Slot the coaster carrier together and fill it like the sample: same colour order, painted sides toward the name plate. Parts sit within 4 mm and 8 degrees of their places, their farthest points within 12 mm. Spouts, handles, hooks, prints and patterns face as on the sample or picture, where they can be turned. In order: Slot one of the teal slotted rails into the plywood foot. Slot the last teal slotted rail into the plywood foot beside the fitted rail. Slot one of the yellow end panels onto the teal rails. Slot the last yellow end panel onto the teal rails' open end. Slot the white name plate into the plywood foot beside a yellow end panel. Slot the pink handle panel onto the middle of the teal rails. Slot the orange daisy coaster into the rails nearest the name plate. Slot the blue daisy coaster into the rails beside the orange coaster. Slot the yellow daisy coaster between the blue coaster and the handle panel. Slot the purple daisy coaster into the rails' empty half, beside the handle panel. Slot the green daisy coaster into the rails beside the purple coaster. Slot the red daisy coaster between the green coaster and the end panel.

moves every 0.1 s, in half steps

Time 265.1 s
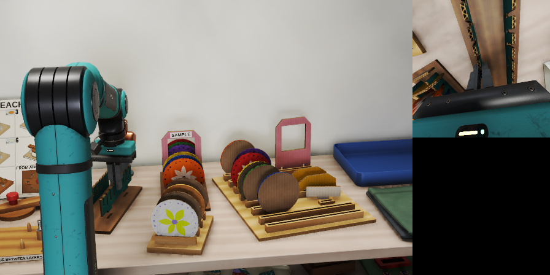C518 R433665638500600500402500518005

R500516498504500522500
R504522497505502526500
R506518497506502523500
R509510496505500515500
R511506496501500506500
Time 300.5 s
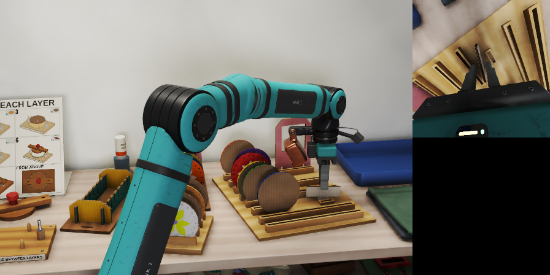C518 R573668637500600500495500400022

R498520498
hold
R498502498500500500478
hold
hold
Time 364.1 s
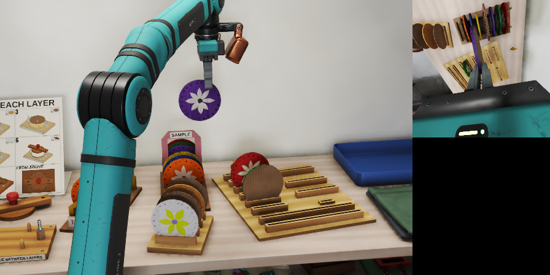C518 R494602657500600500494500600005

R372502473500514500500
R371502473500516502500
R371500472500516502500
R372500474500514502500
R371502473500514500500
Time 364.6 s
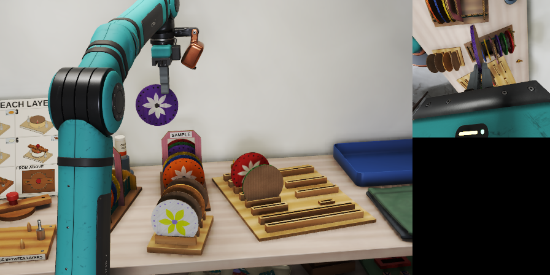C518 R466603651500600500505500600005

R371502474500514500500
R372502474500514500500
R375506475500514502500
R384516475500514502500
R406520478500510502500
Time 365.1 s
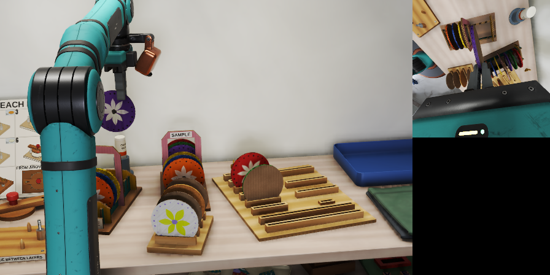C518 R438605646500600500517500599005

R433520484500508502500
R464512492
hold
hold
hold
hold
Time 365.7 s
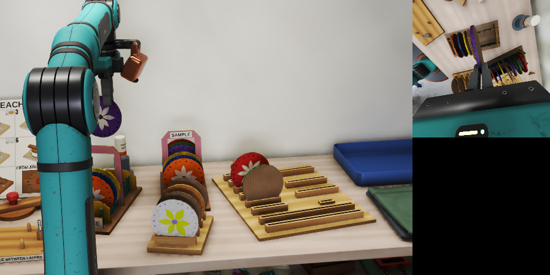C518 R431608644499600500519500598005

hold
R502498498
hold
R502498498
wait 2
R502514498
R502536498
R502570498
R500594498
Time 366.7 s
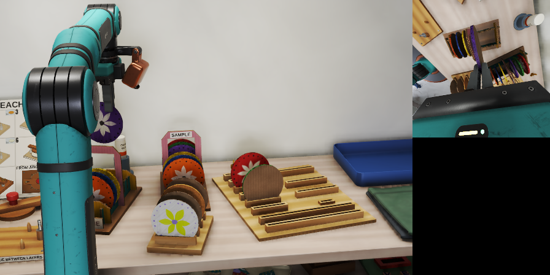C518 R432614644499600500519500598005

R499612496
R499616496
R502610498502500498500
R502596498
R500574498
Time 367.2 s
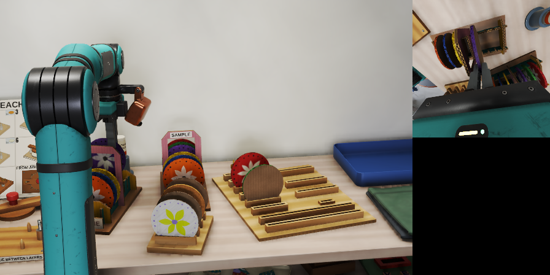C518 R432639644500600500519500598005

R500554498500500500500
R500536498
R500522498
hold
R500502498
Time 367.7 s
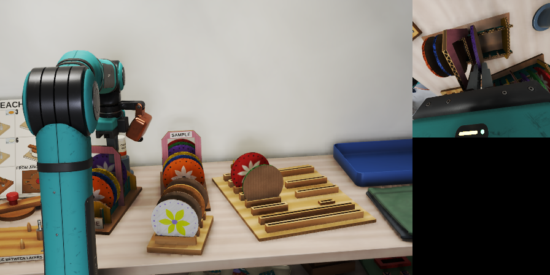C518 R432648644500600500519500598005

hold
hold
R500512498
R500524498
R498528498
R498518498
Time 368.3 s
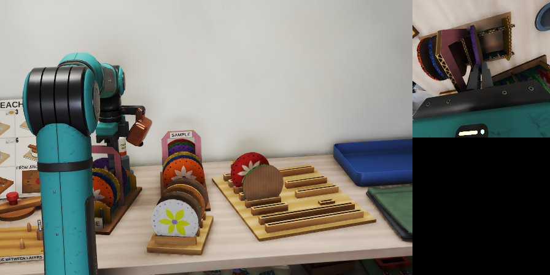C518 R432652644500600500519500598005

R500508498
R500502498500500500510
R500500498500500500509
R500498498
hold
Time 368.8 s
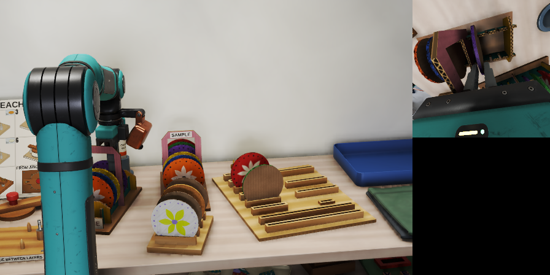C518 R432653644500600500519500598014

R500494498
R500478498
R500454498
R502418498
R502392498
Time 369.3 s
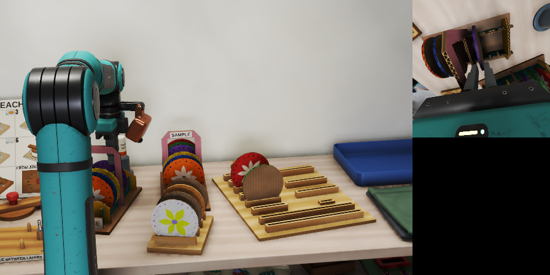C518 R432646644500600500519500598014

R507386497
R522400496500498500500
R553438492500492500500
R587476485500488500508
R613504482500484500500
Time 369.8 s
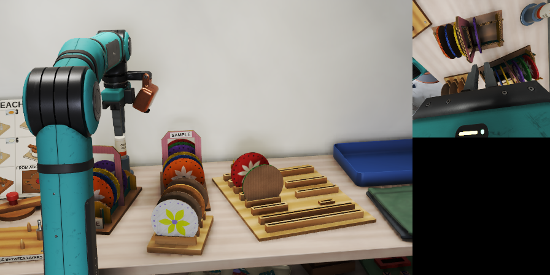C518 R438628644500600500516500599014

R626514480500484500500
R631518481500482500500
R632518478500482500500
R631518480500482498500
R631518480500482498500
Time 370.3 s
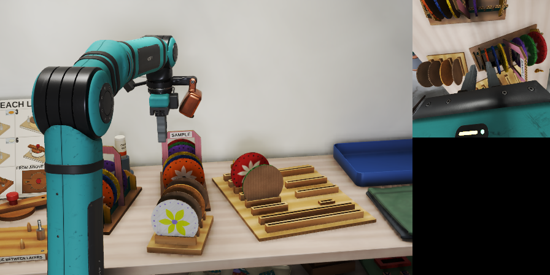C518 R469632639499600500502500600022

R632518480500482498500
R632518480500482498500
R631518479500482498500
R630518479500482498500
R631518481500482498500
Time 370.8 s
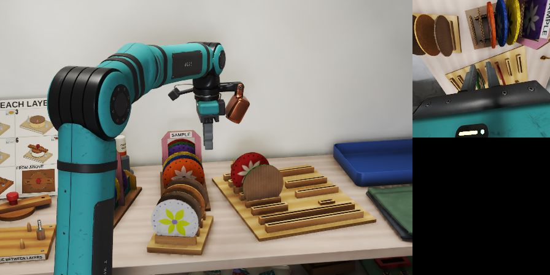C518 R499637635499600500487500599022

R630518480500482498500
R628522482500484498500
R619524481500484498500
R597526484500488498500
R569522487500490498500
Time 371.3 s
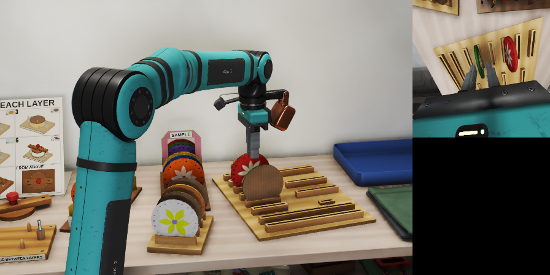C518 R527643631500600500475500597022

R535514493
hold
hold
R499496498500500500500
hold
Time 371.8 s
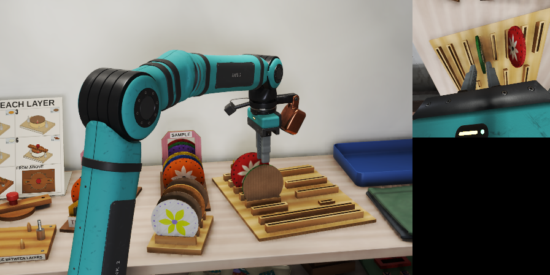C518 R532645630500600500473500596022

R499498498
R496508499
R496520499
R496534499
R499542498
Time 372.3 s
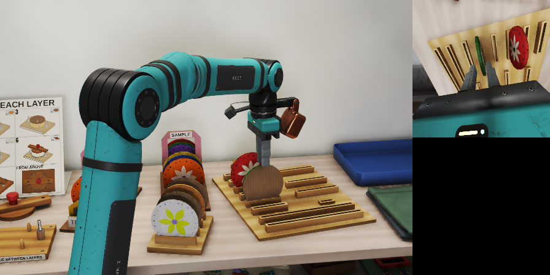C518 R532648630500600500473500596022

R499534498
R499522498
hold
R498502499500502500478
hold
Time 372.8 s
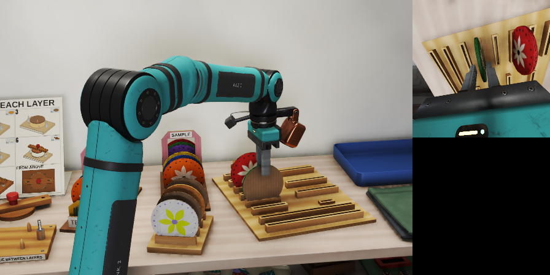C518 R532654630500600500473500596019

hold
hold
R499494498
R499476498
R499456498
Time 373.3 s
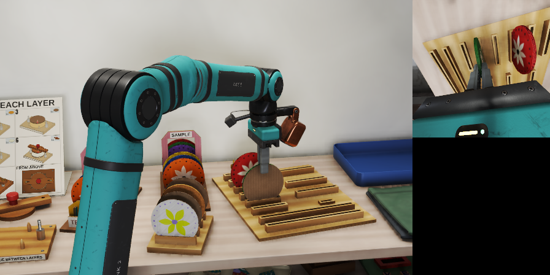C518 R532652631500600500473500596005

R496436499500498500500
R492426498500496500500
R479424502500484500500
R459424505500472500500
R436416510500456500500
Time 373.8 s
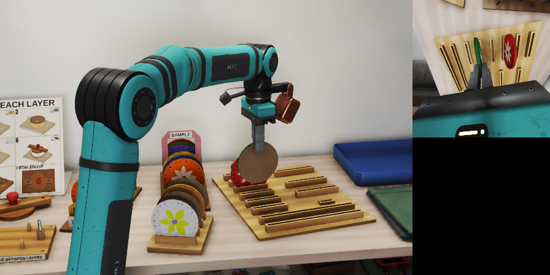C518 R527636631500600500462500593005

R422404514500444500500
R411398517500436500500
R407398518500432500500
R401404518502428501500
R395412518501424501500
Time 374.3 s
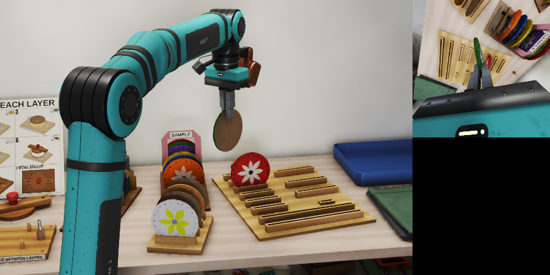C518 R507614636500600500421500561005

R388426521501420501500
R382438523498416501500
R375460524498410501500
R371478524501406502500
R366496525500404502500
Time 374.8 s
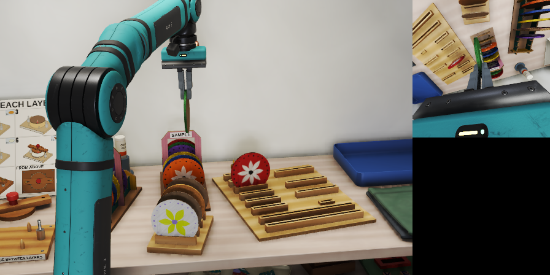C518 R480604641500600500400500497005

R365504524500402502500
R367516524500402502500
R369528525499404502500
R371542524499408502500
R372550525502408501500
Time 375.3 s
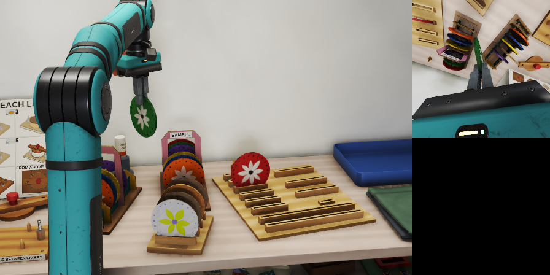C518 R453609647500600499425500434005

R376554524502410501500
R382552523501414502500
R403546519498430501500
R429534513499448503500
R462520506501472502500
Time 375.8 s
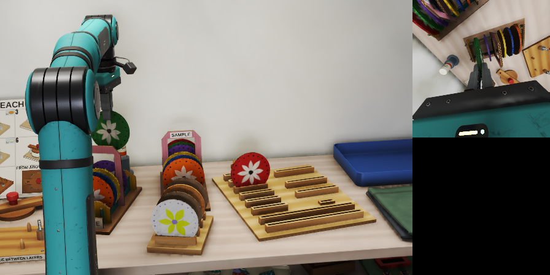C518 R428620652500600499478499402005

hold
hold
R502498498500500500500
hold
R500502498
R500522498
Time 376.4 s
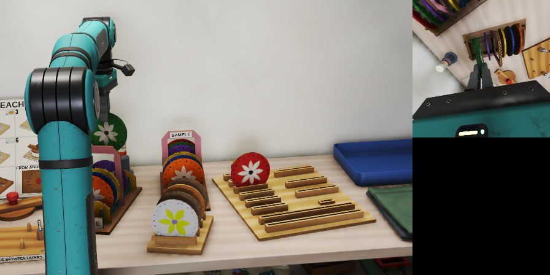C518 R427621652500600500481500402005

R500550498
R500586498
R500608498
R500606498
R500584498
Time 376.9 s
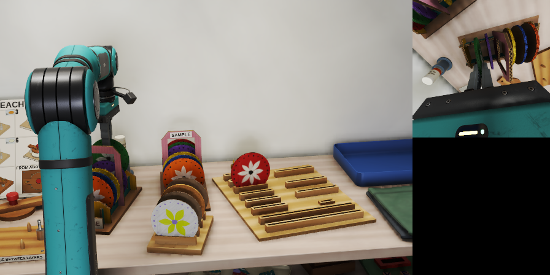C518 R427642652500600500481500402005

R502554498
R502532498
R500514498
R500504498
hold
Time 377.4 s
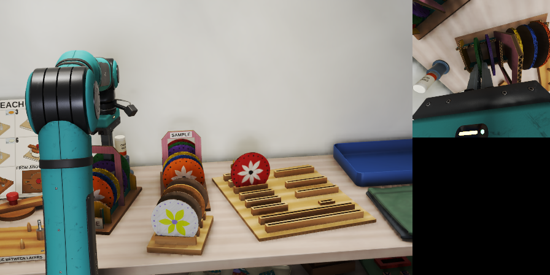C518 R427648652500600500481500402005

hold
R500512498
R500526498
R500528498
R500518498
R500506498
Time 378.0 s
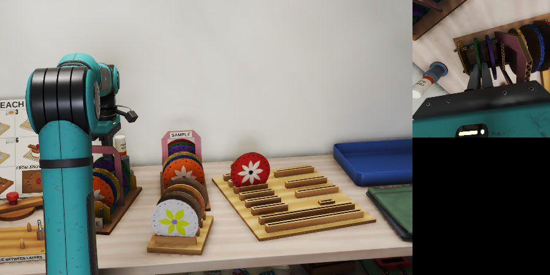C518 R427652652500600500481500402005

R500502498500500500510
R502498498500500500509
R502498498
hold
R500494498
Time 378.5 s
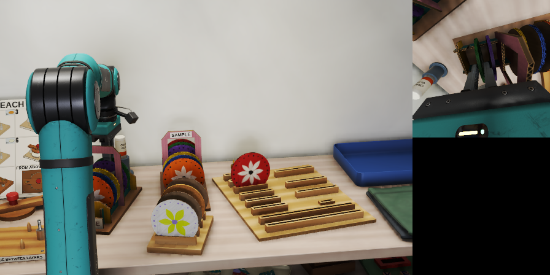C518 R427653652500600500481500402014

R500478498
R500458498
R500436498
R504426499
R520434498500496500500
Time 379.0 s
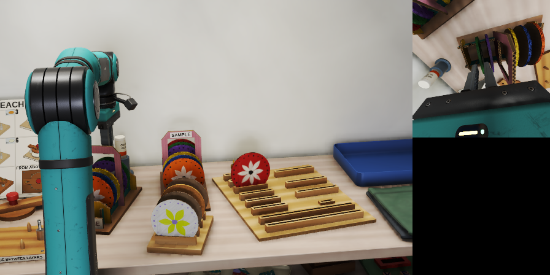C518 R427642652500600500481500402014

R543448500500494500500
R575456500500490500500
R600452500500486500508
R618448501500484500500
R621450501500482498500
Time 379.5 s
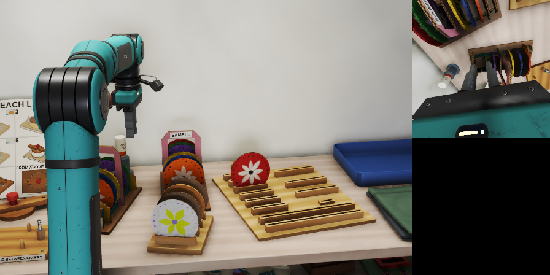C518 R447631652499600500490500400022

R625464500500482498500
R626478499500482498500
R630488499500484500500
R632492501500482500500
R632494500500482498500
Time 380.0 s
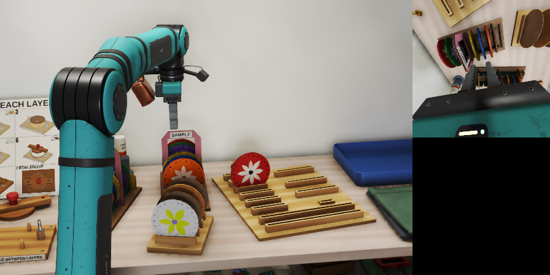C518 R476627653499600500505500400022

R632498502500482498500
R628504500500482498500
R626512501500482498500
R619532500500484498500
R613550501500486498500
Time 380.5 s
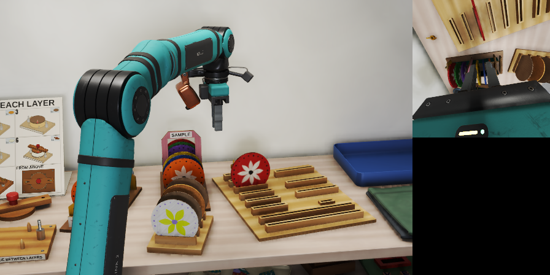C518 R505631654499600500518500402022

R606564500500486498500
R600568499500486498500
R580556499500488498500
R558540498500492500500
R529518499
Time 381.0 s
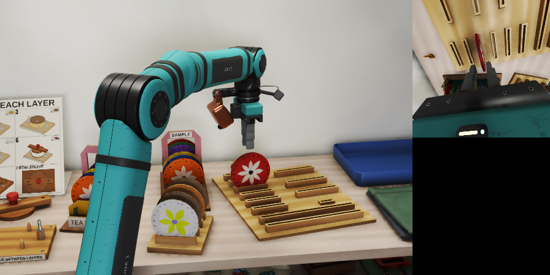C518 R524644654499600500527500404022

R513506497
R501500498
hold
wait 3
R496496499
hold
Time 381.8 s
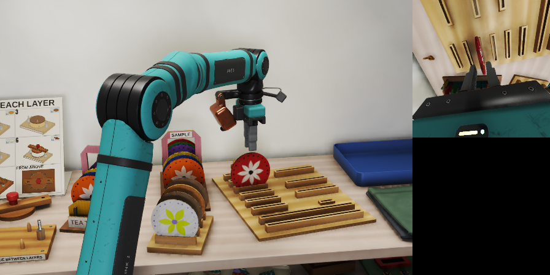C518 R525645654500600500527500404022

hold
hold
R498506499
R498520499
R498534499
R499542498
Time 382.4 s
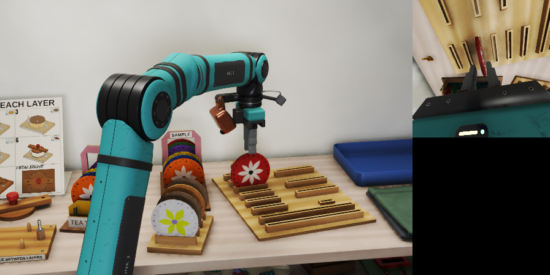C518 R525648654500600500527500404022

R497534497
R499522498
R499508498
R499502498
hold
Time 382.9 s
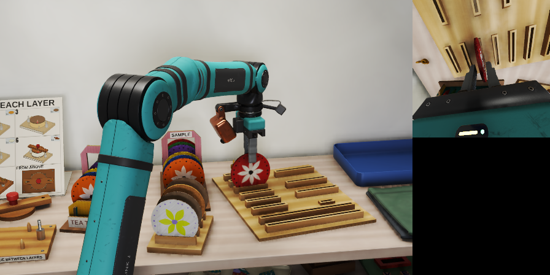C518 R525654654500600500527500404022

R499496498501500498478
R499496498
hold
hold
R498488499
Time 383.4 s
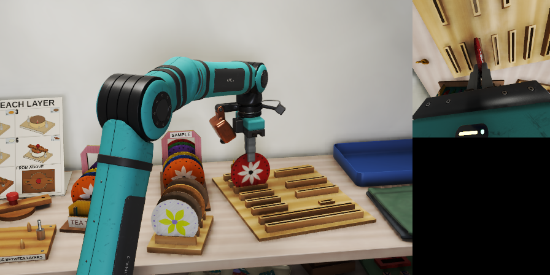C518 R525654654500600500527500404005

R498470499
R496448499
R497430497
R490420497
R478416498500502500500
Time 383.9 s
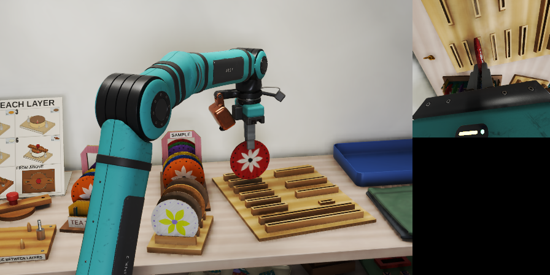C518 R524643654500600500527500404005

R463410500500506500500
R450398501500508500500
R444388502500508500500
R438382501500508500500
R436386501500508500500
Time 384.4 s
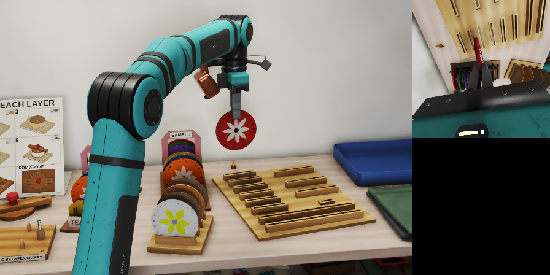C518 R514620655500600500522500402005

R432392501500508500500
R420412502500510500500
R404440501500514500500
R386468502500516502500
R376486503502516502500
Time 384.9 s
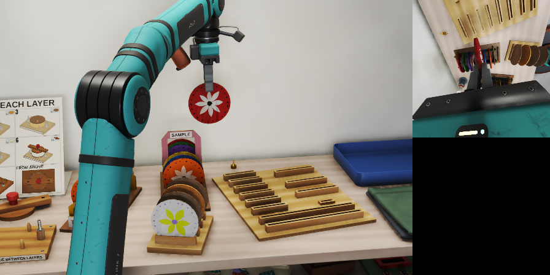C518 R495603655501600500513500401005

R372494504502518502500
R371496505502518500500
R369498504500518500500
R368498504500518500500
R368496504500518502500
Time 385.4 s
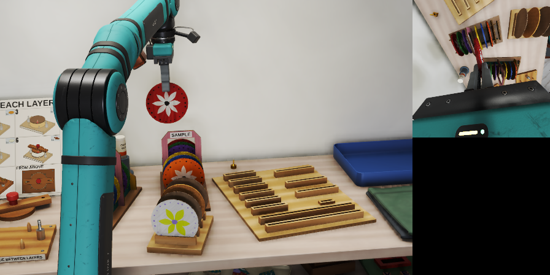C518 R466603657501600500499500400005

R370498504500518502500
R376510503500516502500
R386528504500514500500
R400552504500514500500
R414576502500512502500
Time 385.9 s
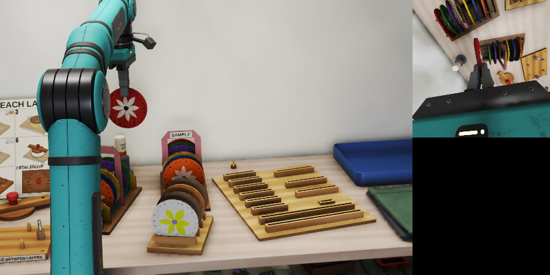C518 R439607658501600500486500401005

R432580501500510502500
R451566500502506502500
R469540499
R485518497
R495504497500500500500
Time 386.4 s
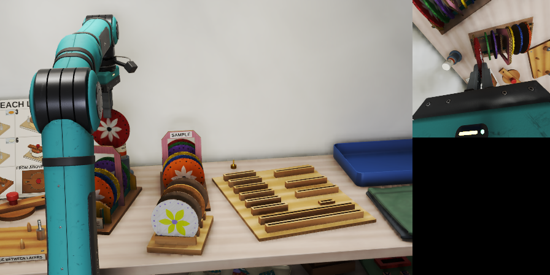C518 R428621659500600500481500402005

hold
hold
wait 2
R502498498
R504498497
hold
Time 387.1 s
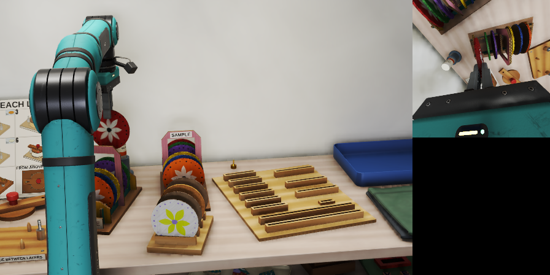C518 R428621659500600500481500402005

hold
hold
R500522498
R500550498
R500588498500502500500
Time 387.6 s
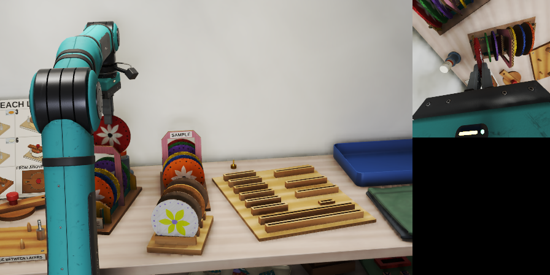C518 R428627658500600500481500402005

R500608498
R499604496
R499584496
R499554496
R500534498
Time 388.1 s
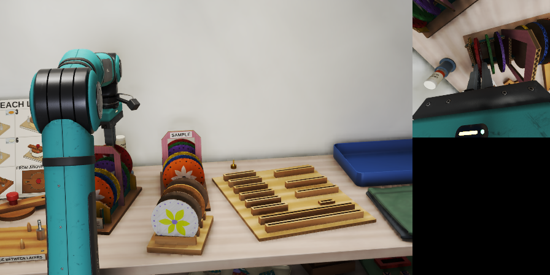C518 R428646658500600500481500402005

hold
hold
R500498498
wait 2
R500512498
R500526498
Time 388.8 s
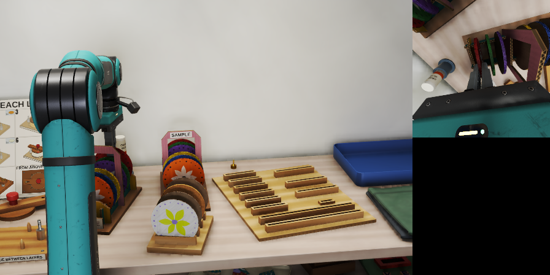C518 R428648658500600500481500402005

R500530498
R500520498
R502508498
R502502498500500500510
R502498498500500500509
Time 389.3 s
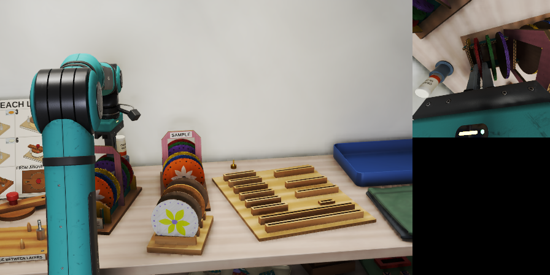C518 R428653658500600500481500402015

hold
hold
R500494500
R500480500
R500460498
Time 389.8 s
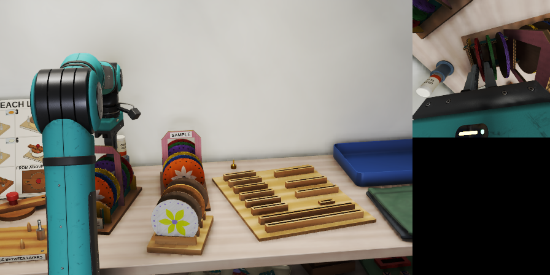C518 R428651659500600500481500402014

R500428498
R500402498
R500384498
R500384498500500500540
R500404498500500500540
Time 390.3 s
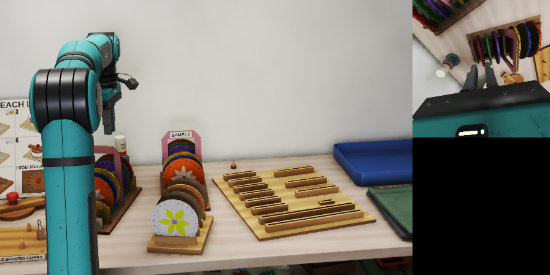C518 R428629658500600500481500402028

R500430498500500500540
R500462498500500500531
hold
hold
hold
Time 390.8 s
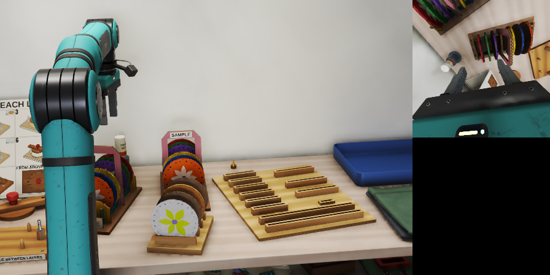C518 R428623658500600500481500402070

hold
hold
hold
hold
hold
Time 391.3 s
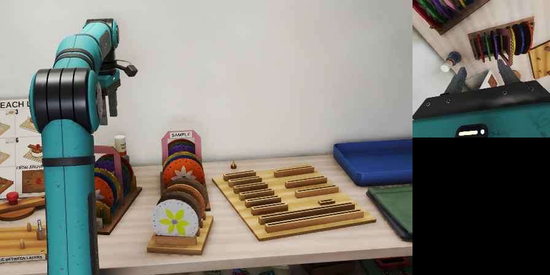C518 R428623658500600500481500402070

done
